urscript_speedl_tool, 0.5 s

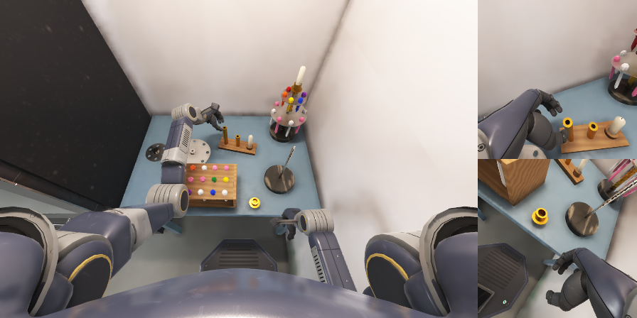R 190 723 112, -1 91 -42, 0 42 91, 41, tips 15 19 124, 24 75 126, 7 74 125, -10 40 66, -22 39 60. L -88 626 566, 44 90 1, 1 0 -100, 35, tips 15 -22 124, 23 -72 126, 6 -72 125, -10 -40 66, -21 -39 60. Base. Head 0 59. Camera 786, 0 86 52, 100 0 0

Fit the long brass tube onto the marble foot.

speedl(in_tool([0.000, 0.000, 0.000, 0.00, 0.00, 0.00]), a=5) # right
rq_move(147) # right
set_thumb([0.000, 0.000, 0.000]) # right
set_index([0.000, 0.000, 0.000]) # right
set_middle([0.000, 0.000, 0.000]) # right
set_ring([0.000, 0.000, 0.000]) # right
set_little([0.000, 0.000, 0.000]) # right
speedl(in_tool([0.005, 0.004, 0.048, 0.00, 0.00, 0.00]), a=5) # left
rq_move(178) # left
set_thumb([-0.001, -0.005, 0.000]) # left
set_index([0.000, 0.005, 0.000]) # left
set_middle([0.000, 0.005, 0.000]) # left
set_ring([0.000, -0.002, 0.000]) # left
set_little([0.001, 0.000, 0.000]) # left
set_base([0.000, 0.000, 0.000])
set_head([0.00, 0.00])
